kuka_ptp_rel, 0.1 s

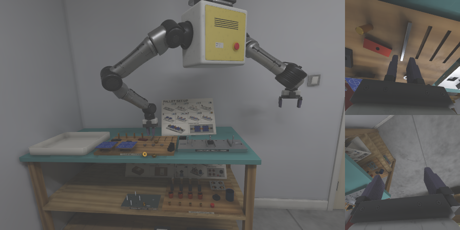R joints -54 0 72 113 51 -90 -11, -119 -560 1038, 1 0 -100, -76 -65 -1, 94. L joints 37 53 -94 104 42 -57 34, 307 282 889, 0 0 -100, -55 -83 1, 24. Torso joints 759. Base. Camera -714 638 1228, 87 -45 -20, -47 -88 -4

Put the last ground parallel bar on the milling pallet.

L: PTP_REL {A1 -0.12, A2 -0.16, A3 0.00, A4 -0.41, A5 -0.03, A6 0.23, A7 -0.11}
